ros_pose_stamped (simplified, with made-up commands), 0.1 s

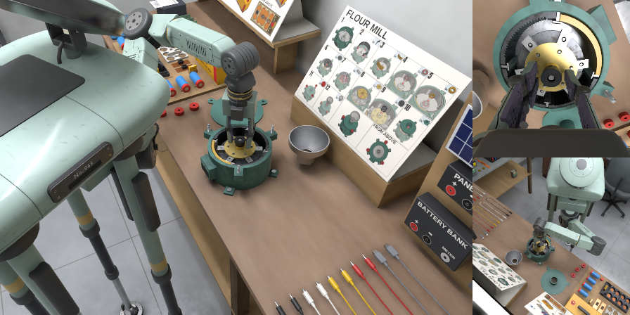R 452 -181 919, 0 0 -100, -36 93 0, 40. Base. Camera -224 -598 1651, 59 38 -71, 53 -85 0
pose: {position: {x: 0.4516, y: -0.1812, z: 0.9190}, orientation: {x: -0.183, y: 0.983, z: 0.000, w: 0.000}}
gripper: {position: 0.0404}
base: {forward: 0.0000, left: 0.0000, turn_left: 0.000}

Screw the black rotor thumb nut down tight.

pose: {position: {x: 0.4517, y: -0.1813, z: 0.9189}, orientation: {x: -0.363, y: 0.932, z: 0.000, w: 0.000}}
gripper: {position: 0.0004}
